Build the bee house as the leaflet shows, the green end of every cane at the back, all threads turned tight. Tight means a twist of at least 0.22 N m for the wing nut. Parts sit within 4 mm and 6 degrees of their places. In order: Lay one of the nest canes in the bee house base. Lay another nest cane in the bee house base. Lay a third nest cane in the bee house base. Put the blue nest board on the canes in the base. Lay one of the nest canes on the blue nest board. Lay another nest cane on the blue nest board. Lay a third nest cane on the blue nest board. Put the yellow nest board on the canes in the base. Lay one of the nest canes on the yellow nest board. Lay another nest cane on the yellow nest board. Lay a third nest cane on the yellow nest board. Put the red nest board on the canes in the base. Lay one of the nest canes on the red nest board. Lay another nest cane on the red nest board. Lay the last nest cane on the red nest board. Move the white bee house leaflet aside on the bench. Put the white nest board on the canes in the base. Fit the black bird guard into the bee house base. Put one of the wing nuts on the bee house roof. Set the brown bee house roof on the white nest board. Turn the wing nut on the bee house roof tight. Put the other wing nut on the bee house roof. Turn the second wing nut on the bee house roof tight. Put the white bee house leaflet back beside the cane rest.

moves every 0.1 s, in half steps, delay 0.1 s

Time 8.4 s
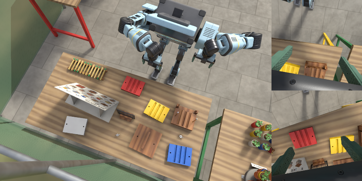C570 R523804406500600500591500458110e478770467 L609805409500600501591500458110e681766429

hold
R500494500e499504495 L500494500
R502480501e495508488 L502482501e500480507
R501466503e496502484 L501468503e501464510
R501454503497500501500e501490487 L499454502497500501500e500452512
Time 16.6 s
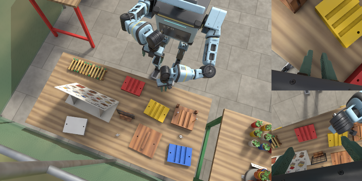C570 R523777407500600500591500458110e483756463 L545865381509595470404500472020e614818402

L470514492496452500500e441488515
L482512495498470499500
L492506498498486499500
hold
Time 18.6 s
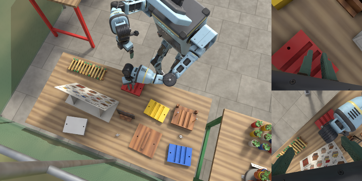C570 R476777422500600500564500423110e465756490 L479868390506594466401500484020e549817385

B525508423
B524507425
B522507429
B521507435
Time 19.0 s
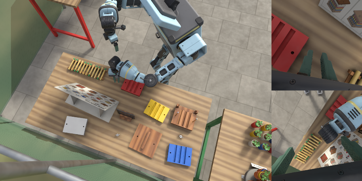C570 R455777438500600500544500410110e460756507 L450868406497594466400500508020e517817385

B519506440
B517505447
B514505455
B511504464
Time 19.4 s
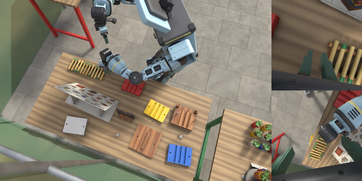C570 R441777454500600500526500403110e460756521 L431868424491594467404500527020e493817390

B508503473
B506502482
hold
hold
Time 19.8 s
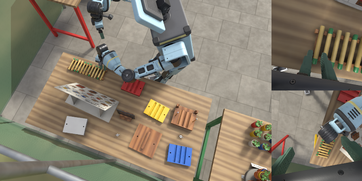C570 R436777462500600500517500401110e460756527 L423868433488594467406500535020e482817394

hold
hold
hold
hold
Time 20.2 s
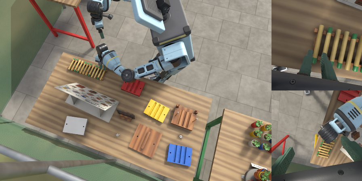C570 R436777462500600500517500401110e460756527 L423868433488594468406500535020e482817394

L498512496
L497528494
L496546491
L496556491500502500500
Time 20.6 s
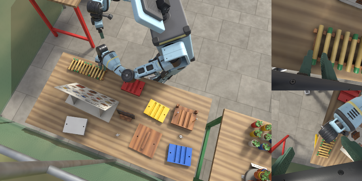C570 R436777462500600500517500401110e460756527 L422872432488594468406500535020e482819394

L497550494
L498536499
L500516500
L500504500
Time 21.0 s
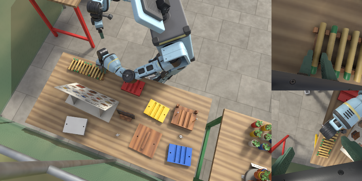C570 R436777462500600500517500401110e460756527 L422882431488594468407500536020e483822395

hold
hold
L500500500500500500480
hold
hold
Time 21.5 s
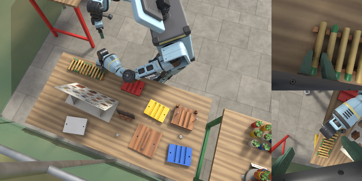C570 R436777462500600500517500401110e460756527 L422882431488594468407500536016e483822395

hold
L500498500
L500488500
L501474498500502500500
L506456490500516500500
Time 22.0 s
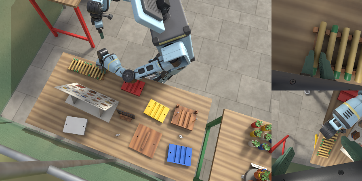C570 R436777462500600500517500401110e460756527 L422880431488594468407500536014e483821394

L510446478500534500500
L517448466500554500500
L524454458497568501500
L526460455497574501500
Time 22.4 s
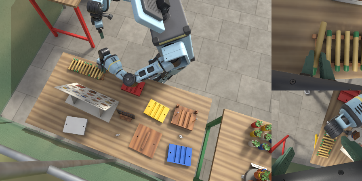C570 R436777463500600500517500401110e460756527 L424870427480594472419500558014e485817383

L526464455499576502500
L525464457500578500500
L528464456500578500500
L528464456499576502500
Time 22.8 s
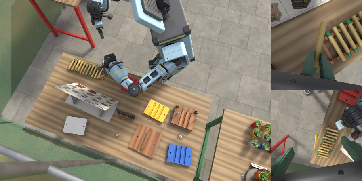C570 R436777462500600500517500401110e460756527 L430861416466593490471500596014e498810358

L529462457499576502500
L529462457500578500500
L529462457500576500500e560464447
L529466461499570502500
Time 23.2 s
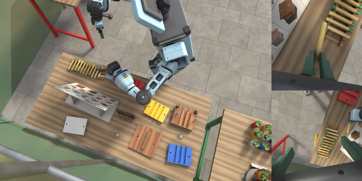C570 R436777462500600500517500401110e460756527 L436853407464593508522500598014e509805347

L526470467499560502500
L518480476500544500500
L511486485500530500500
L506494494
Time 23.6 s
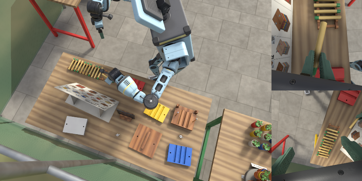C570 R436777462500600500517500401110e460756527 L442847399471593524564500577014e519800339

L502498497500504500500
hold
hold
B500500501
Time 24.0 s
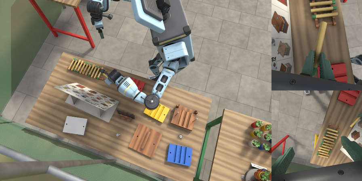C570 R436777463500600500517500401110e460756527 L443846399473593525567500574014e520800339

B498502507
B495505518
B491509531
B488513543
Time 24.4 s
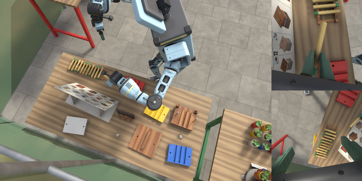C570 R438777457500600500521500402110e460756524 L447846394472593524564500577014e524800337

B485516553
B483519561
B481520568
B479521572
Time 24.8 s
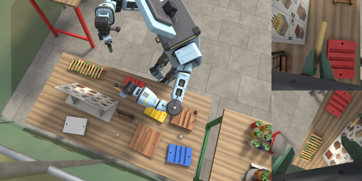C570 R451777431500600500537500407110e461756503 L471846370468593519550500586014e554800328

B479521574
B479521573
L499500502 B480520571
B481519566
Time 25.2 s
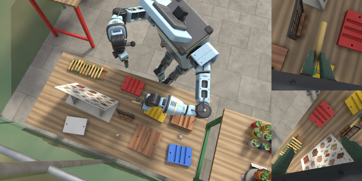C570 R476777401500600500557500418110e469756473 L508846346464593511530500596014e598800324

B484517559
B486514549
L497500501498500499500 B489511538
B493508527
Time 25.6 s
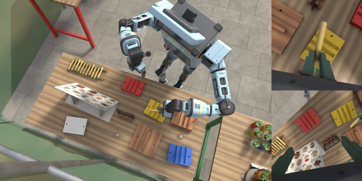C570 R498777382500600500570500429110e480756451 L540846334463593505513500599014e634800328

B497504514
hold
hold
hold
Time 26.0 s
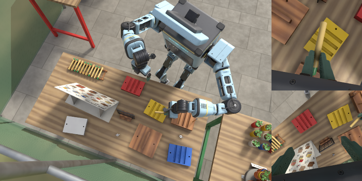C570 R503777379500600500573500431110e483756446 L546846332463593503509500600014e644800330

hold
hold
hold
hold
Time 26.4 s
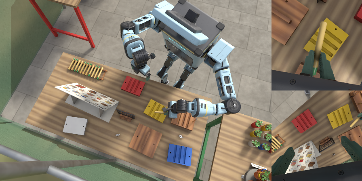C570 R503777379500600500573500431110e483756446 L546846332463593503509500600014e644800330

hold
L507494500500510500500
L515488497500522500500
L528482495499540502500
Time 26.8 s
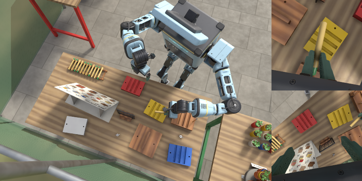C570 R503777379500600500573500432110e483756446 L548845332463593506517500599014e645799331

L540478495499558502500
L550474494502570501500
L554472494502576501500
L560478493502580501500
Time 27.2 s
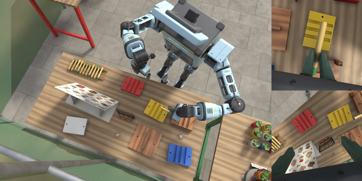C570 R503777379500600500573500432110e483756446 L556840331468592522557500582014e649798331

L561484491500580500500
L562490489498580499500
L564494486497582498500
L565500484495582497500e498490499
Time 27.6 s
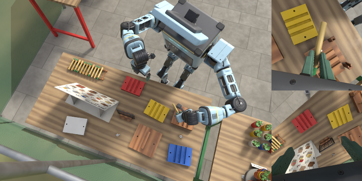C570 R503777379500600500573500432110e483756446 L570837329486592536594500535014e651797332

L564506481492580498500
L563516479493576500500
L555534481496568500500
L532564488496542500500
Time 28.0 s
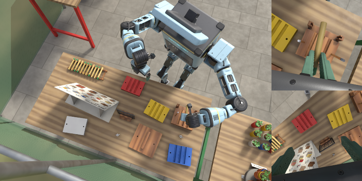C570 R503777379500600500573500432110e483756446 L584839324508594534597500477014e652796332

L507588495497516501500
L498592499
L496582500
L496558500
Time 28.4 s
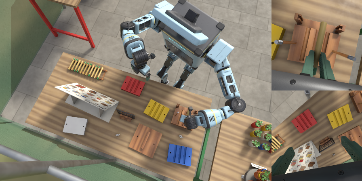C570 R503777379500600500573500432110e483756446 L586859324512594532593500464014e652803333

L497536501
L497518501500500500500
L500506500
hold
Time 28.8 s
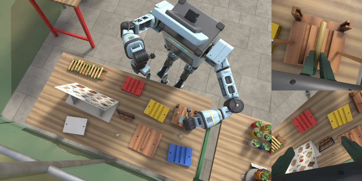C570 R503777379500600500573500432110e483756446 L586864324512594532593500464014e651804333

hold
L499510502
L501524503e498500499
L500540504
L499548502500502500500
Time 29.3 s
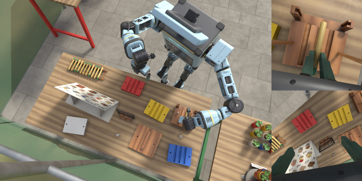C570 R503777379500600500573500432110e483756446 L586867324512594532593500464014e651805333

L499544502
L500530500
L500514500
hold
